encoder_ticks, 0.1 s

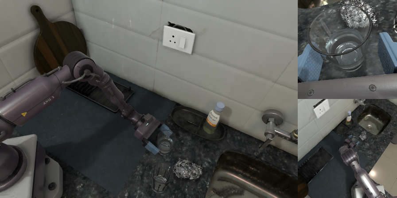R joints -31 72 -9 89 -92 62 -21, 495 38 58, 60 -74 -31, -77 -63 0, 87. Camera 299 -318 749, 22 63 -75, 96 -27 6
1697,2864,1948,3055,1007,2750,1813,87

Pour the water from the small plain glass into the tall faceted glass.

1708,2884,1942,3033,1000,2741,1812,83
